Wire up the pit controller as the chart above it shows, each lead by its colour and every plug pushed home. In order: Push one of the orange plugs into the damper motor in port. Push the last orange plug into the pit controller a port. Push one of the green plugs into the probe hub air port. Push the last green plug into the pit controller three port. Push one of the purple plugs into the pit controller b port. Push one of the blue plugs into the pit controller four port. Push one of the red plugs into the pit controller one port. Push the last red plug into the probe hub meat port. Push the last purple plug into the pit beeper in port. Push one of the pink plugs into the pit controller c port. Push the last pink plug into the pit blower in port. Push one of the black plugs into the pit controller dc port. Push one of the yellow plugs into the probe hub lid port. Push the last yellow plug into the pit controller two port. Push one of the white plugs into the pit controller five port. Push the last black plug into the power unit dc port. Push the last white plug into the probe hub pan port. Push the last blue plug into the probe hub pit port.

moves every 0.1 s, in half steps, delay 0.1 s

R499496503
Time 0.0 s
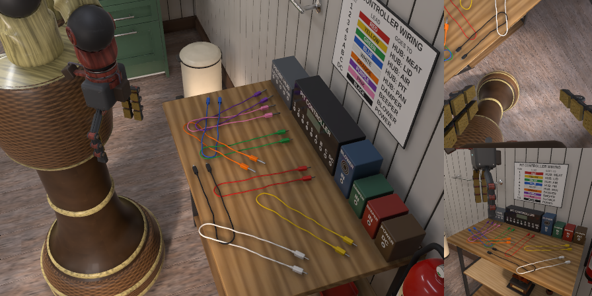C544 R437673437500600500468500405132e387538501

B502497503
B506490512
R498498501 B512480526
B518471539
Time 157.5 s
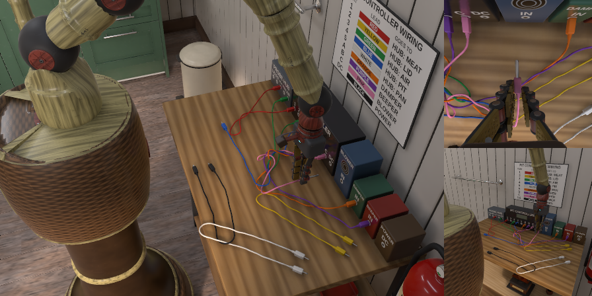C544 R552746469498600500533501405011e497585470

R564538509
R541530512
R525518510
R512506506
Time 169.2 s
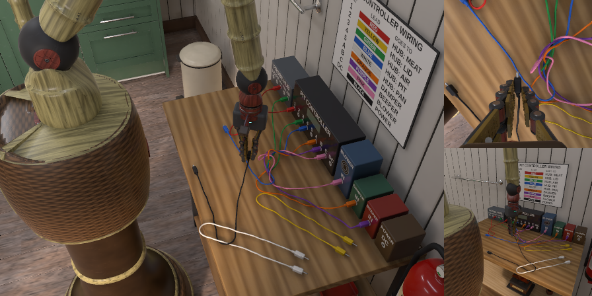C544 R515745493499600500596501472011e487575487

R601496483499582498500
R608500484499582498500
R615504486499582498500
R616512492499570498500
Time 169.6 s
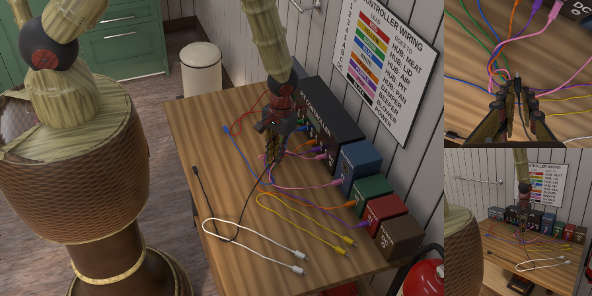C544 R536745489499600500565501424011e492580483

R609520497499556498500
R589530506499534498500
R567532510
R544528513
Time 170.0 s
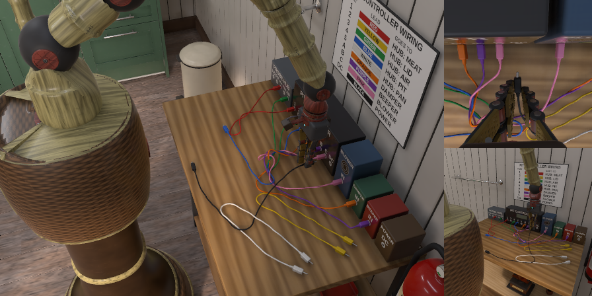C544 R558749489499600500530500405011e499593482

R527518510
R512506506
hold
hold
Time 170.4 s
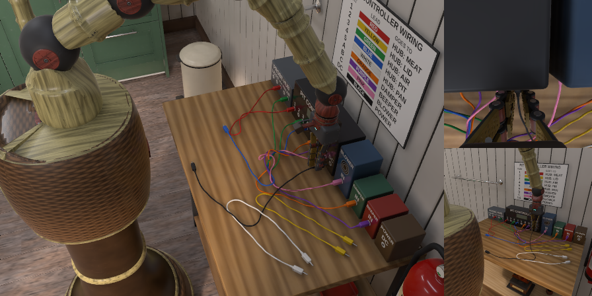C544 R565754491499600500529500404011e502600483

R497498499
hold
R500498500
R505496502500498500500
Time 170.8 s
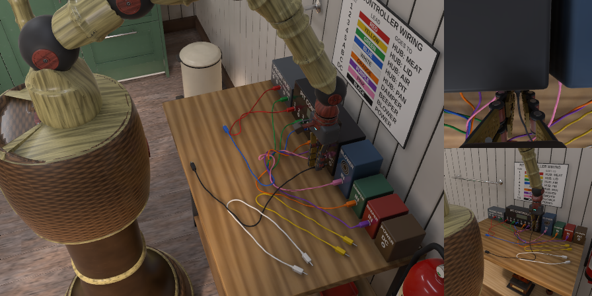C544 R565754491500600500530500404011e502600483

R508496503499498503500
R510496502499498503500
R510498502499498503500
R511496504
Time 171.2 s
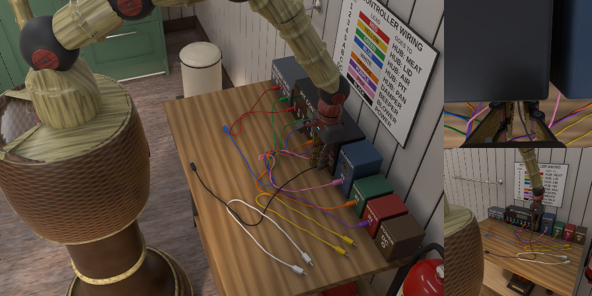C544 R567754491498600499531500405011e503602484

R511496504
R511496504
R512496503
R516496506
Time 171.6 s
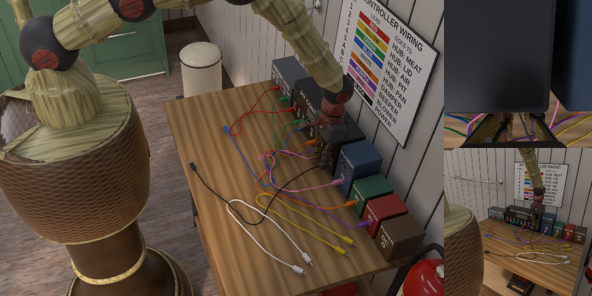C544 R568754492497600499531500405011e504604484

R518496505
R520496506
R520496506
R523496507
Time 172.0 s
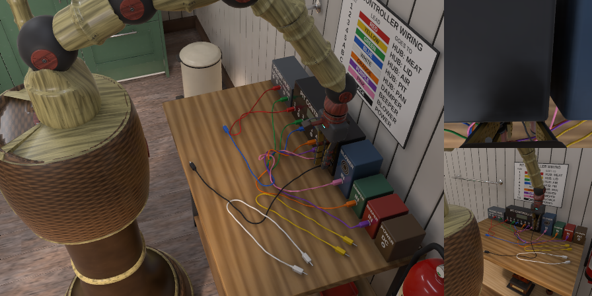C544 R570754492496600499531500405011e504605484

R500498500500500500500
R500496500499500498500
hold
hold
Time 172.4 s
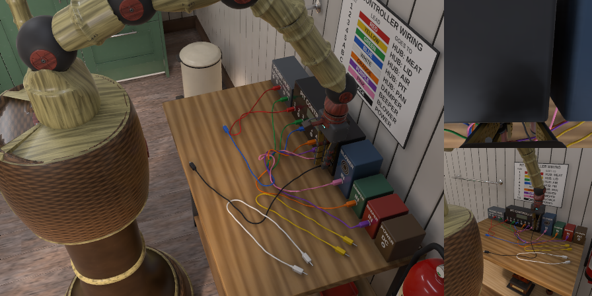C544 R570754492496600499532500405011e504606484

hold
hold
R497496499503500496500
R495496498
hold
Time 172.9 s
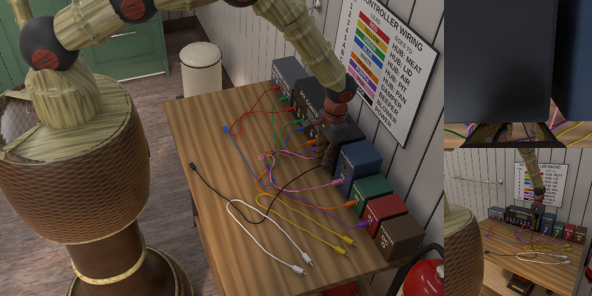C544 R570754492497600499532500405011e504605484

hold
hold
R496496500500500500514
R496496500500500500510
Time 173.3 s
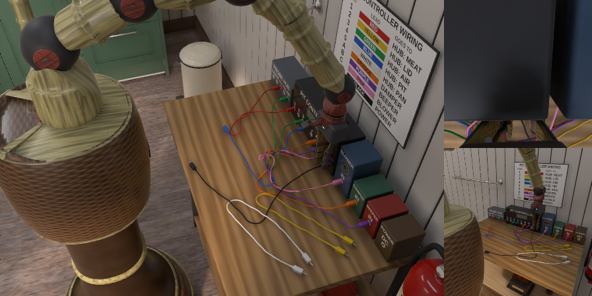C544 R570754492498600500532500405011e504604484

hold
hold
hold
hold
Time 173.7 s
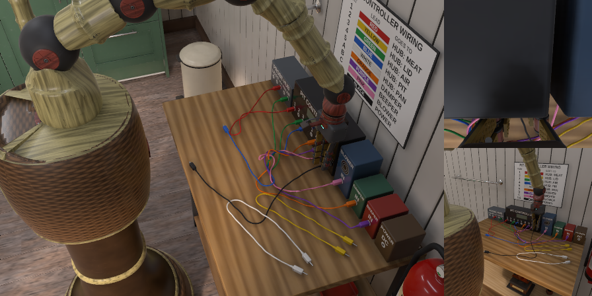C544 R569754492498600500532500405021e504604484

R494486496
R487466491
R485452467500504500506
R484452428500508500500
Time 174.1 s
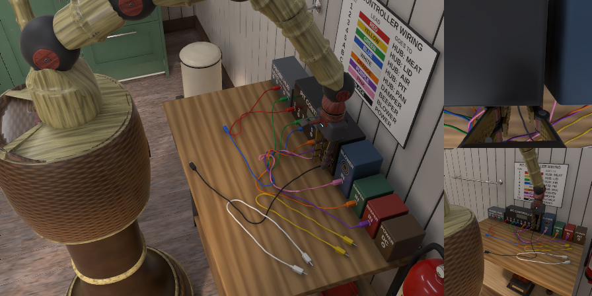C544 R568750491498600500532500405021e503601483

R489466392500522500500
R498480370500540500500
R504492363500558500500
R506498362499570498500
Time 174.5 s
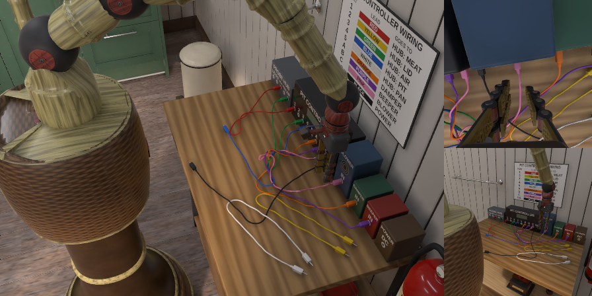C544 R567745469498600500512500401027e501594472

R505498365499576498500
R503496366497578499500
R505500369497572499500
R503510379497560499500
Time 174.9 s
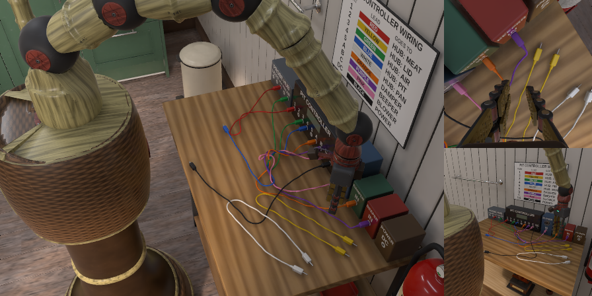C544 R569745442499600501461500408027e500596455

R500526402497544499500
R501540433497526499500
R500546467497514499500
R498538490
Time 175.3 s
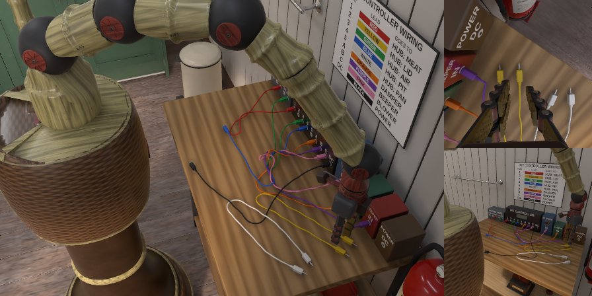C544 R570752423499600501437500422027e500604443

R496520502
R497506504
hold
hold
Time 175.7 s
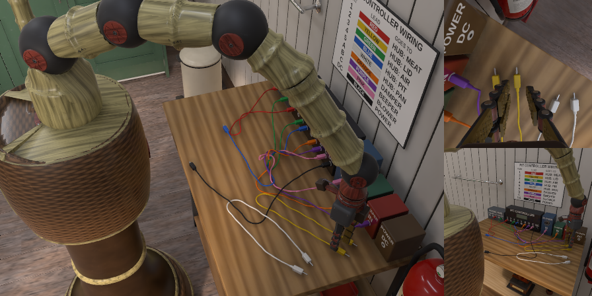C544 R570756423499600500436500423027e501609442

hold
hold
R497494504
R495494504
hold
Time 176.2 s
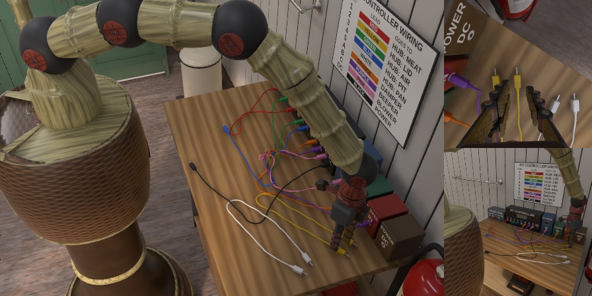C544 R570756423500600500436500423027e501609442

hold
hold
R498508501
R500520500
R498524501
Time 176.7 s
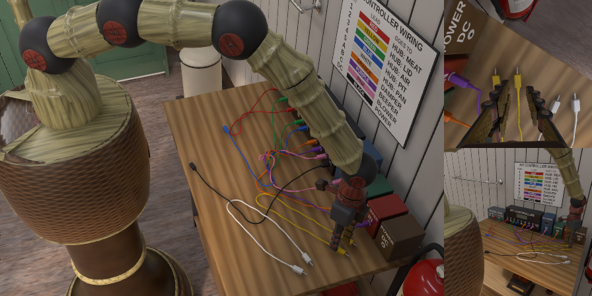C544 R570757423500600500436500423027e501609442

R498518501
R498512501
R496510502499500498472
hold
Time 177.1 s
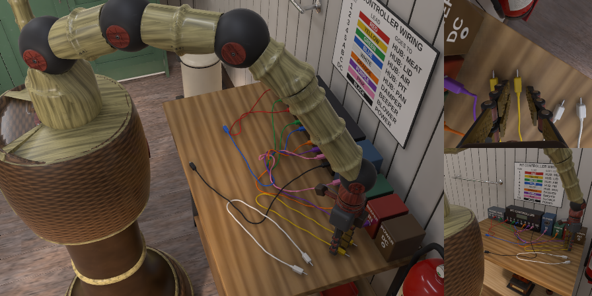C544 R570762423500600500436500423027e502613442

R497500504
hold
hold
hold
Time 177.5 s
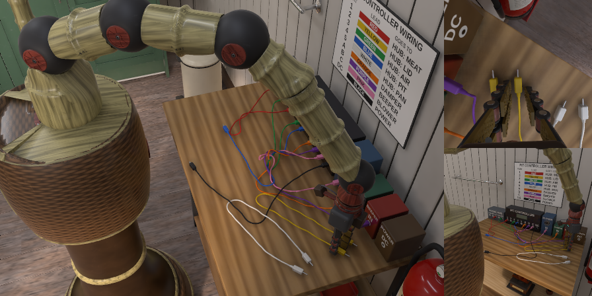C544 R570762423500600500436500423019e502614442

hold
hold
hold
hold
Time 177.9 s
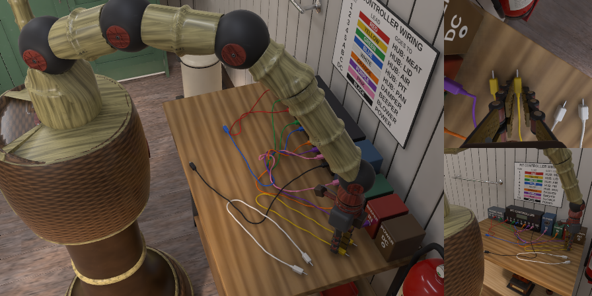C544 R570762423500600500436500423011e502614442

R498492501
R498474501
R494450501500498500500
R480420505
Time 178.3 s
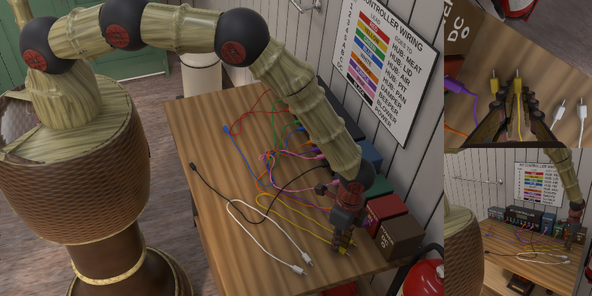C544 R570760423500600500436500423011e502613442

R459406513500496500500
R429410523500492500500
R399428530501490502500
R379450535502490504500
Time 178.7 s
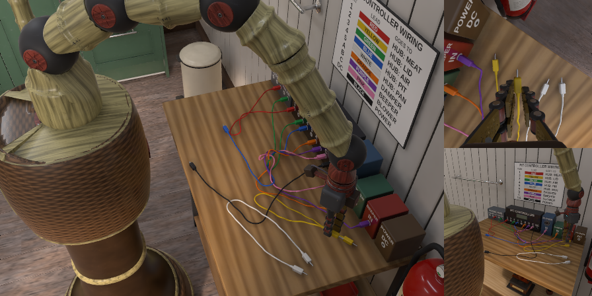C544 R560744426501600499439500420011e497595444

R375462539502488504500
R373470545502486504500
R379472553501486502500
R388476568501486502500
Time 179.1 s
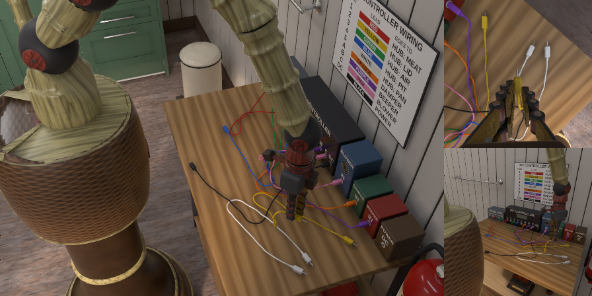C544 R536736434501600500446501416011e487577447

R400480587501484502500
R416488604501484502500
R430492615501484502500
R439496619501482502500
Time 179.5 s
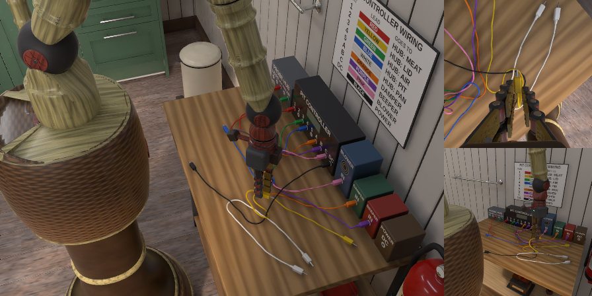C544 R517733452501600500456500410011e479567456

R443496622501482502500
R443498622501482502500
R444498624503482501500
R444498624503480501500
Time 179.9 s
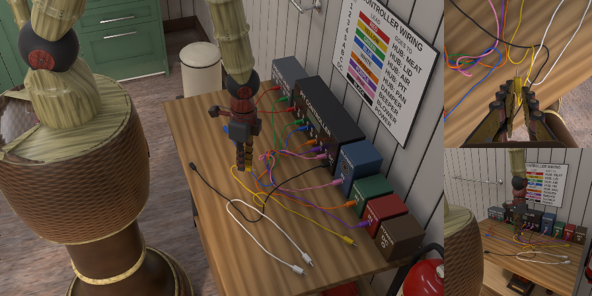C544 R506733476500600499467499406011e477564473

R445496623503480501500
R445496621503480501500
R445498621503480501500
R445498623503480501500
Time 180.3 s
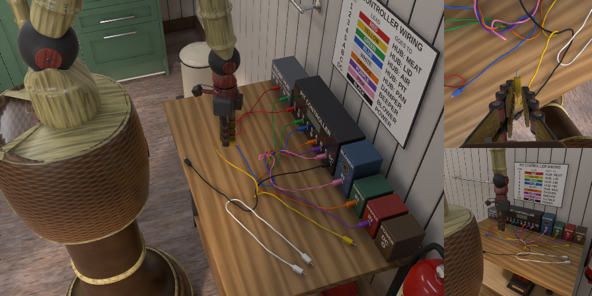C544 R495733500500600499480499402011e472562491

R445498623503480501500
R443498631503480501500
R440498635503478501500
R448498620503482501500
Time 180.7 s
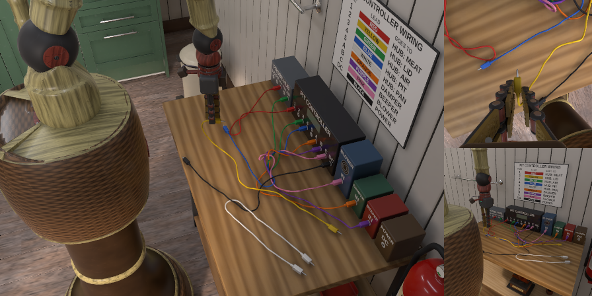C544 R484733526501600499494499400011e464562510

R461498591503486501500
R477498564503490501500
R489498547503492501500
R497498535
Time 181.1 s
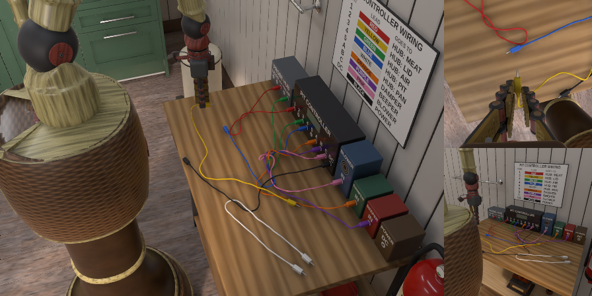C544 R476733544501600499504499400011e456563523

R500498522501498502500
R502498513
hold
hold
